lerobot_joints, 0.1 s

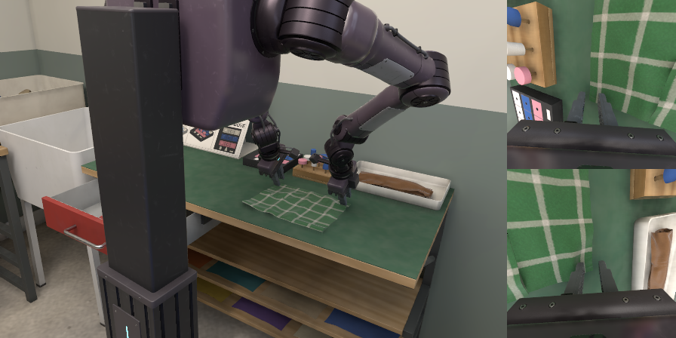R joints 69 25 -114 76 -31 -32 41, 570 -110 845, 48 2 -88, 88 4 48, 23. L joints 68 27 -113 79 -33 -35 44, 560 129 844, 48 2 -88, -88 -3 -48, 21. Torso joints 877. Base. Camera -527 -546 1404, 75 54 -38, 59 -81 2
{"right_j1.pos": 68.5, "right_j2.pos": 24.8, "right_j3.pos": -113.8, "right_j4.pos": 76.1, "right_j5.pos": -31.5, "right_j6.pos": -32.3, "right_j7.pos": 40.9, "right_grip.pos": 21, "left_j1.pos": 67.7, "left_j2.pos": 27.5, "left_j3.pos": -112.8, "left_j4.pos": 78.7, "left_j5.pos": -32.6, "left_j6.pos": -35.2, "left_j7.pos": 44.3, "left_grip.pos": 19, "t1.pos": 877.1, "forward.pos": 0.0, "left.pos": 0.0, "turn_left.pos": 0.0}

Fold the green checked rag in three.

{"right_j1.pos": 68.7, "right_j2.pos": 21.6, "right_j3.pos": -109.8, "right_j4.pos": 69.0, "right_j5.pos": -41.7, "right_j6.pos": -23.4, "right_j7.pos": 41.5, "right_grip.pos": 21, "left_j1.pos": 67.8, "left_j2.pos": 24.9, "left_j3.pos": -108.7, "left_j4.pos": 72.4, "left_j5.pos": -42.2, "left_j6.pos": -26.4, "left_j7.pos": 44.9, "left_grip.pos": 23, "t1.pos": 877.2, "forward.pos": -0.1, "left.pos": 0.2, "turn_left.pos": 0.0}
